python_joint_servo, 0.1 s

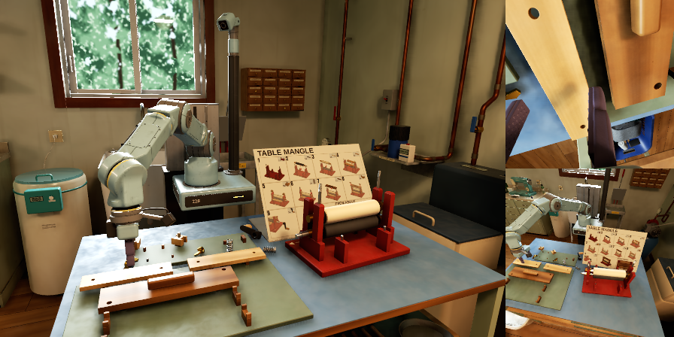R joints 22 64 -7 52 -4 66 40, 717 -291 79, 17 1 -99, 99 0 17, 60. Torso joints 575. Base. Camera 1431 -261 454, -91 33 -23, 34 94 1
arm.servo_j([0.388, 1.111, -0.130, 0.909, -0.076, 1.153, 0.703])
arm.gripper.move(0.060)
torso.move(0.575)
base.move(0.000, 0.000, 0.000)

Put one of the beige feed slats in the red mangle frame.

arm.servo_j([0.396, 1.143, -0.129, 0.890, -0.070, 1.136, 0.701])
